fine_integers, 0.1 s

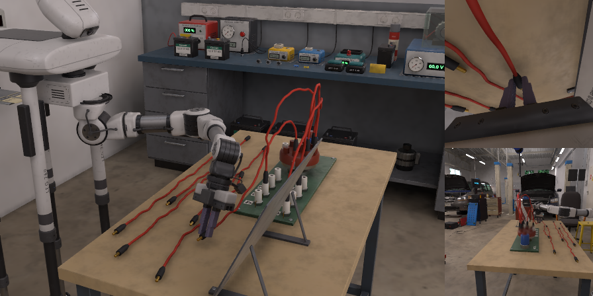R 789 -264 857, -9 -41 -91, 96 -27 2, 14. Base. Camera 1331 -1377 1566, -38 86 -35, 91 41 0
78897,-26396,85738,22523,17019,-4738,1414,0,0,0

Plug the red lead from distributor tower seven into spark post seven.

79856,-24353,87112,24249,16217,-3395,48,-3,-3,-1
